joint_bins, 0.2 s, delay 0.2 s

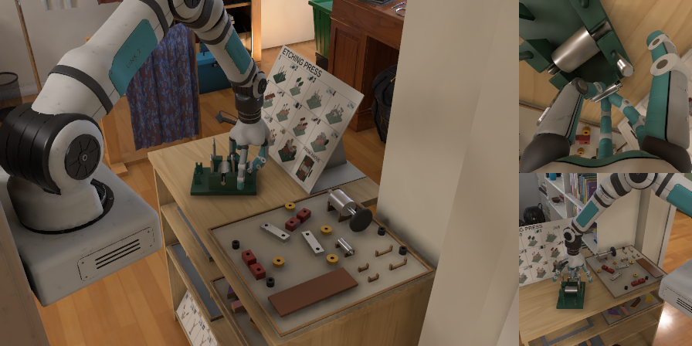R joints -23 58 84 4 35 57, 630 249 64, 5 6 -100, 80 -61 0, 12, tips 0 -13 146, 89 -29 145, 6 13 144, -8 12 146, -89 -29 145. Torso joints 742. Base. Camera -127 -704 842, 53 64 -55, 77 -64 -1

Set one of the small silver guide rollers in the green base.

128 129 128 128 127 128 0 128 128 128 128 128 128 129 129 128 128 128 128 128 128 128 128 128 128 128
